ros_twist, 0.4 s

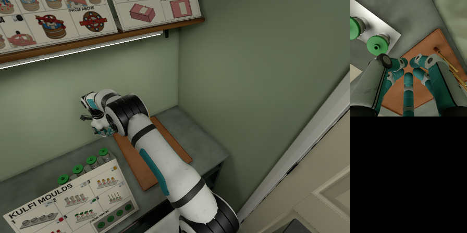R 763 93 172, 7 -4 -100, -7 -100 4, 17, tips 0 -16 146, 16 -5 145, 9 13 145, -10 14 146, -16 -5 145. Base. Camera 11 140 912, 59 -42 -69, -57 -82 0

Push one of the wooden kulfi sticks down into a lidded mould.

twist: {linear: {x: 0.122, y: -0.170, z: 0.005}, angular: {x: -0.06, y: -0.09, z: 0.35}}
gripper: {position: 0.015}
thumb: {thumb_x: 0.000, thumb_y: -0.006, thumb_z: 0.008}
index: {index_x: 0.009, index_y: -0.002, index_z: 0.010}
middle: {middle_x: 0.007, middle_y: 0.009, middle_z: 0.009}
ring: {ring_x: -0.004, ring_y: 0.007, ring_z: 0.009}
little: {little_x: -0.007, little_y: -0.003, little_z: 0.009}
cmd_vel: {linear: {x: 0.000, y: 0.000}, angular: {z: 0.000}}
